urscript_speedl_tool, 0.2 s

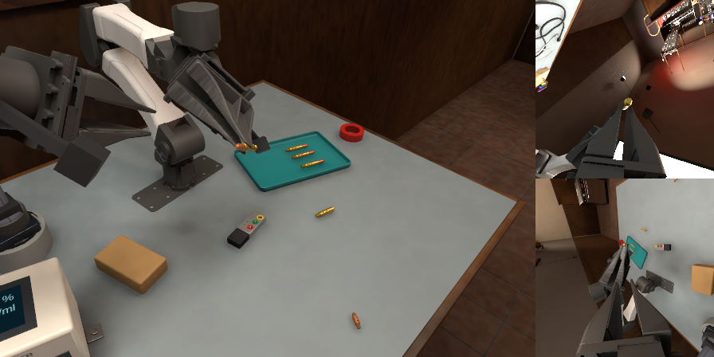R -114 201 338, 54 50 68, -22 86 -46, 19. L -17 271 411, 22 -6 -97, 68 -71 19, 9. Camera 527, 3 62 78, 100 -5 0

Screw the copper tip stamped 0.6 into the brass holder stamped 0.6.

speedl(in_tool([0.002, 0.000, -0.004, 0.00, 0.00, 0.00]), a=5) # right
rq_move(190) # right
speedl(in_tool([0.217, 0.026, -0.068, -0.37, 0.90, -0.82]), a=5) # left
rq_move(241) # left
